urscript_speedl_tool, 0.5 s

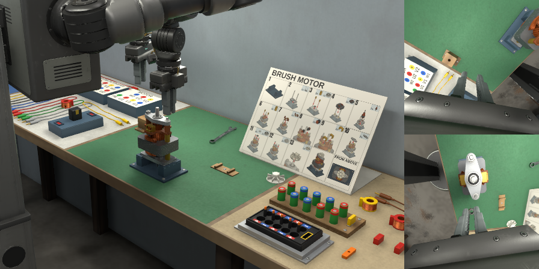R -88 575 1510, 0 100 0, 61 0 79, 12. L -200 575 1794, 0 100 0, -38 0 -92, 22. Base. Camera 1678, 0 40 92, 100 -1 0

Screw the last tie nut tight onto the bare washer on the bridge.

speedl(in_tool([0.023, 0.036, 0.027, 0.00, 0.00, -0.70]), a=5) # right
rq_move(234) # right
speedl(in_tool([0.000, 0.000, 0.000, 0.00, 0.00, 0.00]), a=5) # left
rq_move(203) # left
set_base([0.000, 0.000, 0.000])
